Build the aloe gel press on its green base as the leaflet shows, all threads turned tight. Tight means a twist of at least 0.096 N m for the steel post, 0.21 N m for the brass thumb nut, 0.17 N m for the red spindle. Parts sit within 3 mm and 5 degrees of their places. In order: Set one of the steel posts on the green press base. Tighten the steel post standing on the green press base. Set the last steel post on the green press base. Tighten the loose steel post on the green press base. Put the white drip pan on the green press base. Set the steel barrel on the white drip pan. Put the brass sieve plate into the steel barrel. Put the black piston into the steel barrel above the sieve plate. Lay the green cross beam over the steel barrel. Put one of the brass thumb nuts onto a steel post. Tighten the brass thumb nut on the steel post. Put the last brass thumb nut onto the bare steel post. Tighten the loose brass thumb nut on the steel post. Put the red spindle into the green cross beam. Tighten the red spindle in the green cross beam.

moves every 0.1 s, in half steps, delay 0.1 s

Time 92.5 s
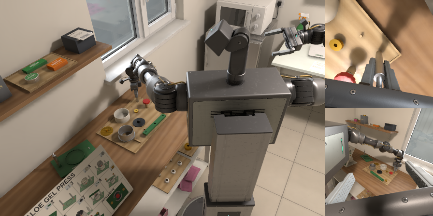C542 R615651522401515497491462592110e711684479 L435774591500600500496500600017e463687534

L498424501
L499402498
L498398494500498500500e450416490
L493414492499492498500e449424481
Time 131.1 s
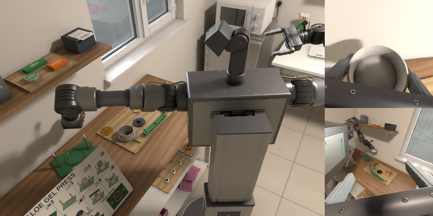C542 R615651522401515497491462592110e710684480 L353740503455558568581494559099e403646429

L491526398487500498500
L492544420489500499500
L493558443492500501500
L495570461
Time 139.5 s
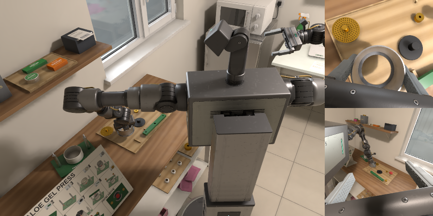C542 R615651522401515497491462592110e710684480 L425767512483587547594500534091e399661449

L475386488499492498500e518402454
L454394478497486499500e525398449
L431410464497478499500e533396449
L414428453497472499500
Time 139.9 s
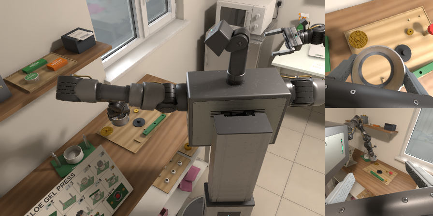C542 R615651522401515497491462592110e710684480 L417741508480587544591500542091e404634438

L402448447497468499500
L397466444497466499500
L392480444497464499500
L390492442498464501500
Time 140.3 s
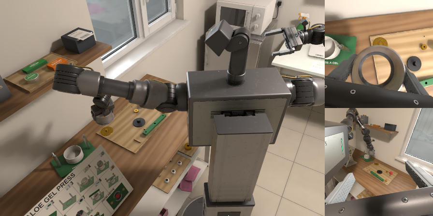C542 R615651522401515497491462592110e710684480 L399732498473588538580499559091e410623431

L391508442499464503500
L391522442499464503500
L397536444501466502500
L404546448501468504500
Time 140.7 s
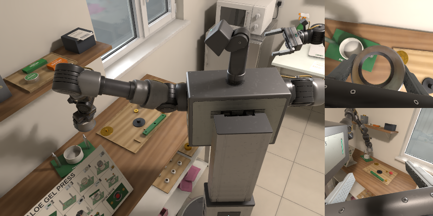C542 R615651522401515497491462592110e710684480 L373734485463589527559500581091e410624428

L414560453501472504500
L428568461501476504500
L447572469501482504500
L466572480501488504500
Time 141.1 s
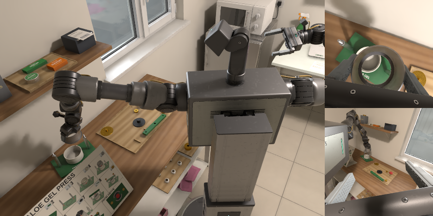C542 R615651522401515497491462592110e710684480 L355747476456588521542500591091e404636432

L479574488501492502500
L487570494501496502500
L495558498
L502542499
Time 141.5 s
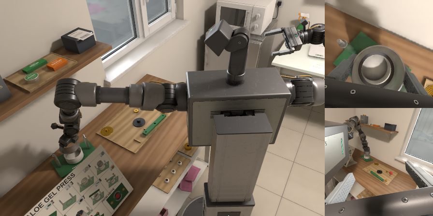C542 R615651522401515497491462592110e710684480 L350761473454587519538500593091e401645436

L504520499
L504506499
L502498499
hold
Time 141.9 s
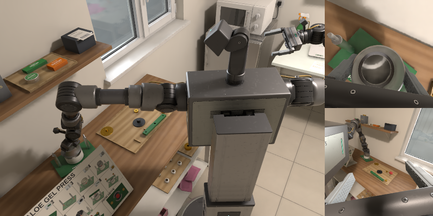C542 R615651522401515497491462592110e710684480 L350767473454587519538500593091e400650439

hold
hold
L500506500
L502516499
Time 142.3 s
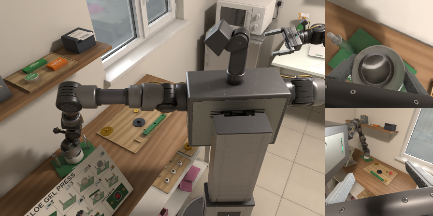C542 R615651522401515497491462592110e710684480 L350768473454587519538500593091e400650439

L502520499
L500518500
L500510500
L502502499
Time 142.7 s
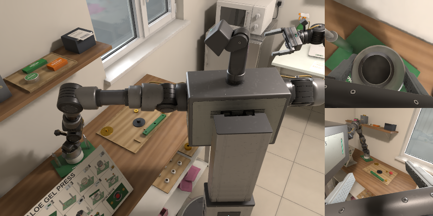C542 R615651522401515497491462592110e710684480 L350772473454587519538500593091e400653441

hold
hold
L500502500500498500515
hold
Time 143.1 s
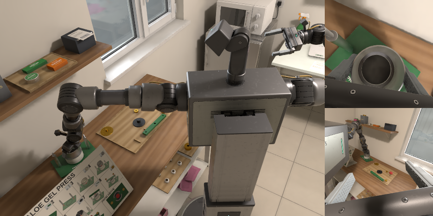C542 R615651522401515497491462592110e710684480 L350772473454587519538500593090e400653441

L500502500500500500500
hold
L500496500
L504480499
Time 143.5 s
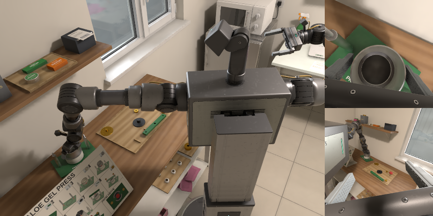C542 R615651522401515497491462592110e710684480 L350772473454587519537500593106e400654441

L509458497
L514434497e512448466
L514418504499500503487
L504426524499500509500
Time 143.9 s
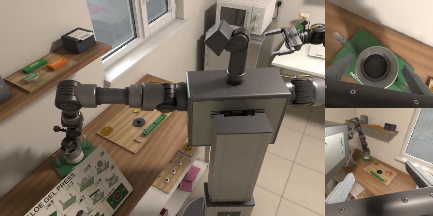C542 R615651522401515497491462592110e710684480 L352759473453586518537500593106e402643435

L491448549499500515466
L475478580497500522500
L465502603494500525465
L469516614491502524500
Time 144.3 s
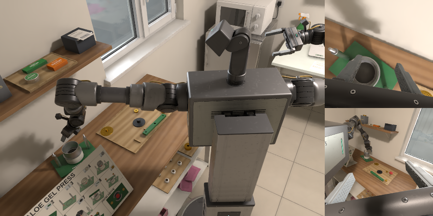C542 R616651522401515497491462592110e710684480 L349753488441579517537508593058e401647440

L486518615491502516482
L527520597488502496500
L567524579485504474500
L601526554484506453500
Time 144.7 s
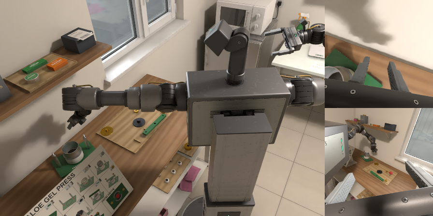C542 R615651522401515497491462592110e710684480 L351757507440579512538515591040e399660449

L624528534485506437500
L630530521486506433500
L625532521487504437497
L601538525490504453497
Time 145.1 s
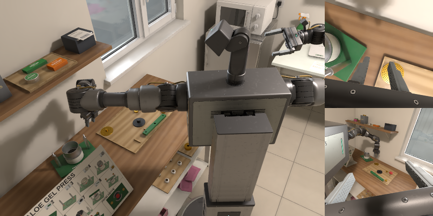C542 R615651522401515497491462592110e710684480 L380764515485599503548505588040e400671459

L575542529494502470497
L550538528497500484500
L529528522
L512516511
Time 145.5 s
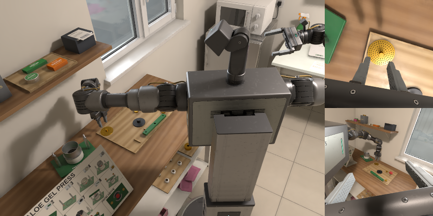C542 R615651522401515497491462592110e710684480 L391771521500600500549500587037e402679466

hold
hold
L500500500
L500502500
L500516500
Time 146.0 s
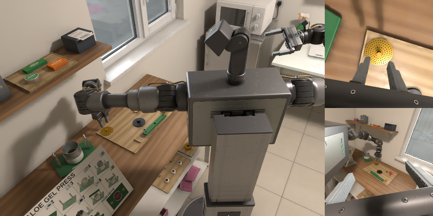C542 R615651522401515497491462592110e710684480 L392772521499600500549500587037e402679467

L500532500501502497500
L500546500
L498554501500500500500
L500548500e507520515
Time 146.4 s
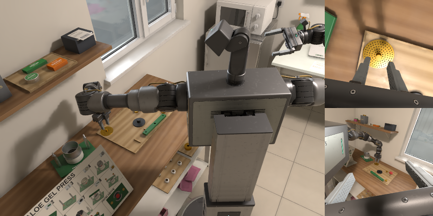C542 R615651522401515497491462592110e710684480 L392780521501600500550500587037e404684469

L500534500
L500514500
hold
hold
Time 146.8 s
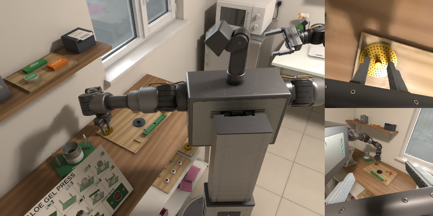C542 R615651522401515497491462592110e710684480 L392786521500600500550500587037e404686470

L500500500500500500472
hold
hold
hold
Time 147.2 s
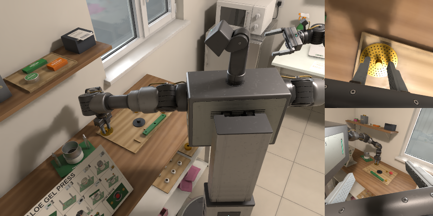C542 R615651522401515497491462592110e710684480 L392786521500600500550500587035e404686470

L500498500
hold
hold
L500498500500500500494
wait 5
L500480500
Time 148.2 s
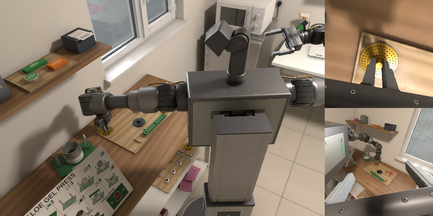C542 R615651522401515497491462592110e710684480 L392786521500600500550500587014e404686470

L500458500
L497432499
L491412499501498502500
L472402497504496505500
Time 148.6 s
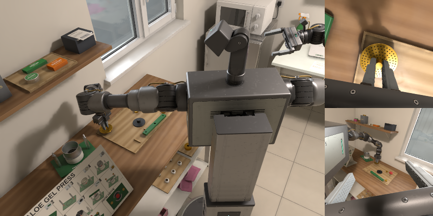C542 R615651522401515497491462592110e710684480 L391778521500600500550500587014e403681468

L446402497506494511500
L418424494510490516500
L398448492513486521500
L387466484513482521500
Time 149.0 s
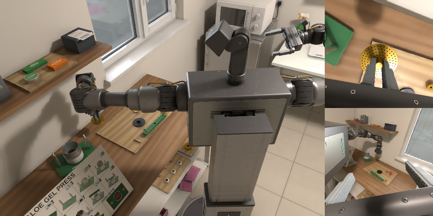C542 R615651522401515497491462592110e710684480 L378757520491599506544499590014e400670461

L389478470513482519500
L409488444510480509500
L434492419504480501500
L466496395499480490500
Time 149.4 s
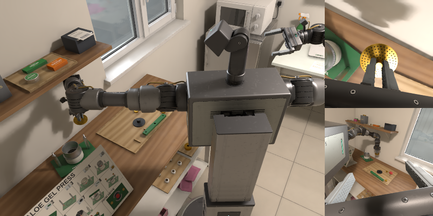C542 R615651522401515497491462592110e710684480 L358753514480597511533496594014e399666456

L492502384496480482500
L508504381492480477500
L513506384490482476500
L508516398491486480500
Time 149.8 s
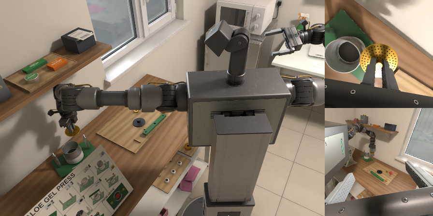C542 R615651522401515497491462592110e710684480 L355754488492600505517496599014e399655444

L500526420493490485500
L495528447
L493526473497498497500
L494514489
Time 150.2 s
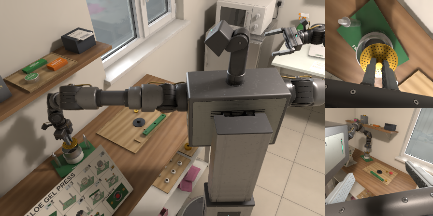C542 R615651522401515497491462592110e710684480 L354758473501600501510499599014e399655443

L499504496
hold
hold
hold
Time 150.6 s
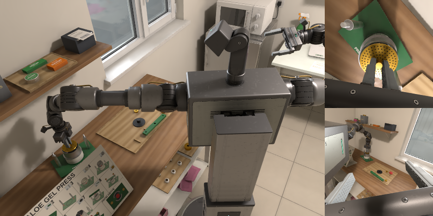C542 R615651522401515497491462592110e710684480 L354760472501600500510500599014e399656444

hold
L502508499
L502520499
L503532501
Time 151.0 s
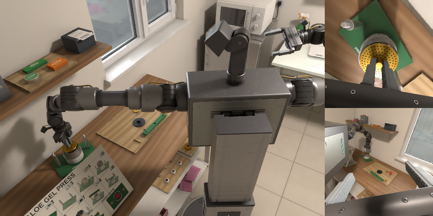C542 R615651522401515497491462592110e710684480 L354761471501600500510500599014e399657444

L500538500
L500544500
L500546500
L500538500
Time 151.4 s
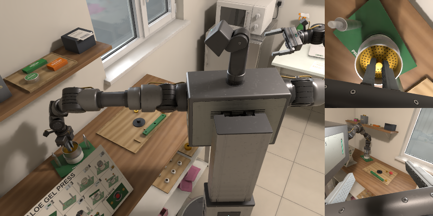C542 R615651522401515497491462592110e710684480 L354769472501600500510500599014e399662447

L500526500
L502512499
hold
hold
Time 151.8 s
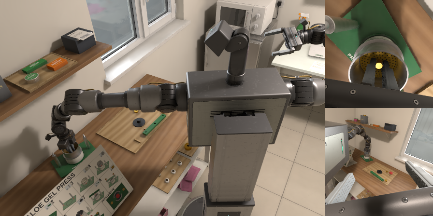C542 R615651522401515497491462592110e710684480 L354775472501600500510500599014e399666449

hold
L500502500500500500516
hold
hold
hold
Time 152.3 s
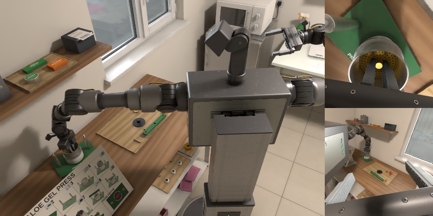C542 R615651522401515497491462592110e710684480 L354775472501600500510500599021e399666449

L499496498
L500478500
L500456500
L500432500
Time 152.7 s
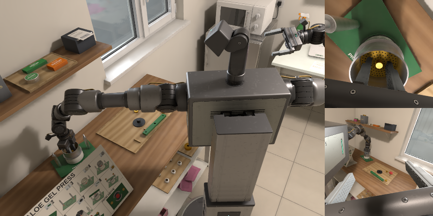C542 R615651522401515497491462592110e710684480 L354773472501600500510500599030e399663448

L499416503501502502500e503454465
L502428518506504504500
L507452540511504507506
L514480571518506515500
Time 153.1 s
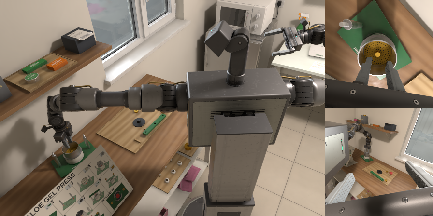C542 R615651522401515497491462592110e710684480 L354757474498600503512497599030e400654441

L518500602525508523511
L525510616528510526500
L533510622529510528504
L549508612523512524500
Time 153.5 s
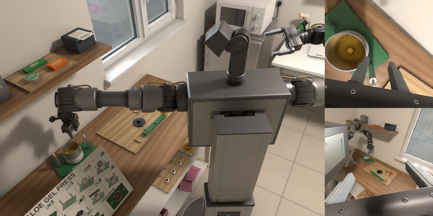C542 R615651522401515497491462592110e710684480 L358757492485597518519485597041e400653439

L567510604514512516500
L583510584503512508500
L600512565494514502500
L612510549488514496500
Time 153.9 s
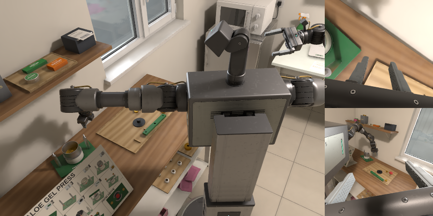C542 R615651522401515497491462592110e710684480 L372759514475592530529478593045e399658444

L619508538482512489500
L621508533479512488500
L620510531478512486500
L620510531478514486500e510544579
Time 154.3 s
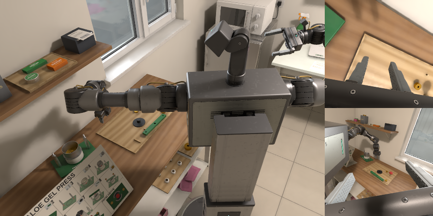C542 R615651522401515497491462592110e710684480 L396761523483596521537487592045e399666454

L620510531480514486500e519544587
L619508533480512486500e525542591
L618516530480512486500e530536595
L598520532486510490500e532522586
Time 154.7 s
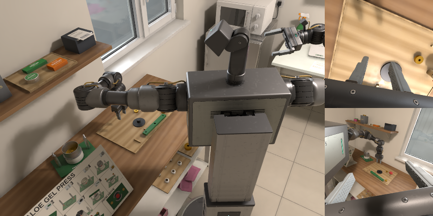C542 R615651522401515497491462592110e710684480 L422763529494600508545496589045e403676472

L581528532491506492500e532516576
L553530524e525506555
L531526517e516500535
L516514509499500498500e508500516
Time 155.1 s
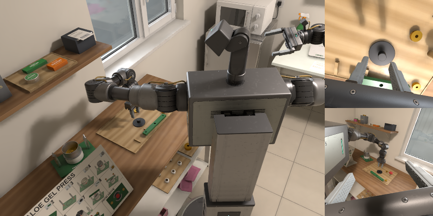C542 R615651522401515497491462592110e710684480 L440768536499600500549500587045e410680488

hold
hold
hold
L500516500
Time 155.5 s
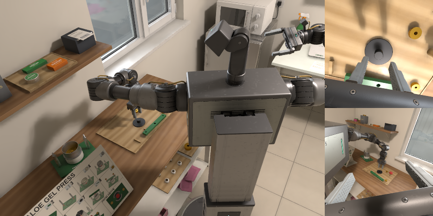C542 R615651522401515497491462592110e710684480 L442770537500600500549500587045e411680490

L498534501
L498548501
L500554500
L502546499
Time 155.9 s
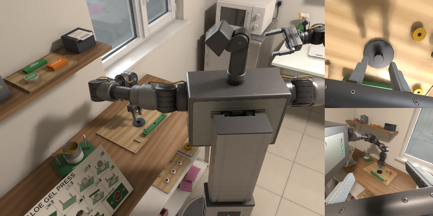C542 R615651522401515497491462592110e710684480 L442776537500600500549500587045e412683491

L500532500
L498516501
L499504498501502502500
L500500500
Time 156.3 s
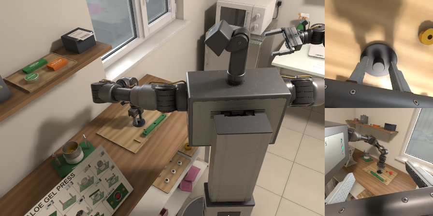C542 R615651522401515497491462592110e710684480 L442784537500600500549500587045e413686492

L500500500500500500472
hold
L500498500
hold
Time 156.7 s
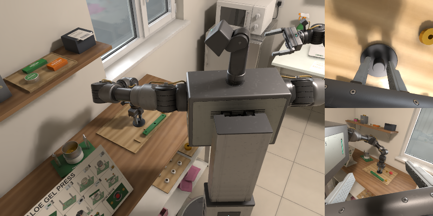C542 R615651522401515497491462592110e710684480 L442784537500600500550500587028e413686492

hold
hold
L500500500500500500493
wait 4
L502498499500500500504
hold
hold
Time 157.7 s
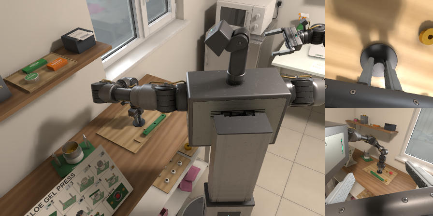C542 R615651522401515497491462592110e710684480 L442784537500600500550500587023e413686492

L500500500
L500488500
L500468500
L500440500
L499412498
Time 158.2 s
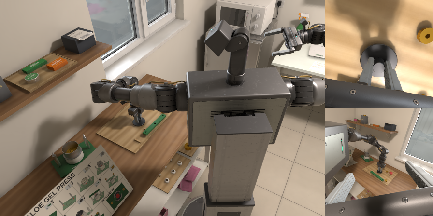C542 R615651522401515497491462592110e710684480 L442781537500600500550500587023e413685492

L496396495502500499500e482444485
L487392487502498499500
L471404472506496498500
L449430450509492497500
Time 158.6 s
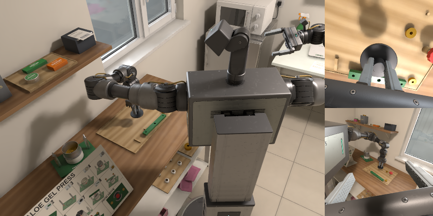C542 R615651522401515497491462592110e710684480 L440758536500600502549498587023e407672484

L430456431513488494500
L420476421515488493500
L417484416516488492500
L417486418518488492500
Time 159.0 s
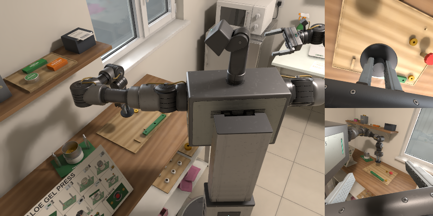C542 R615651522401515497491462592110e710684480 L425749521504599512542488590023e399665455

L415486417516486492500e503466353
L411486418513486494500e514472373
L410490423507486496500
L404496423501486497500
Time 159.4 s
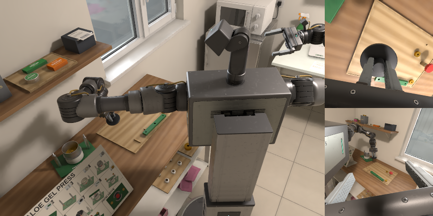C542 R615651522401515497491462592110e710684480 L406746503507597523532476592023e401658428

L400498430497488499500
L396500432492488501500
L393502435486486503500
L390506438480486505500e493500528
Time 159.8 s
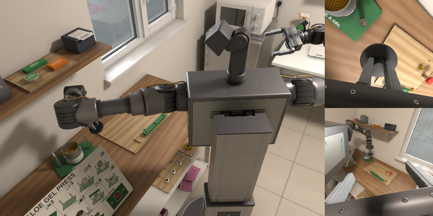C542 R615651522401515497491462592110e710684480 L387746490507597522524477594023e403655422

L391510440479486505500e488508546
L394514443477486506500e486508560
L410524452479488507500e487514561
L435540465485492505500
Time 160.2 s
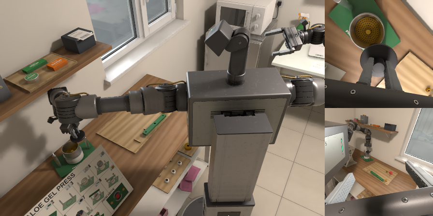C542 R615651522401515497491462592110e710684480 L361749476502600506513494599023e400657433

L459546480491496503500
L482544491
L495530498
L500514500499500503500
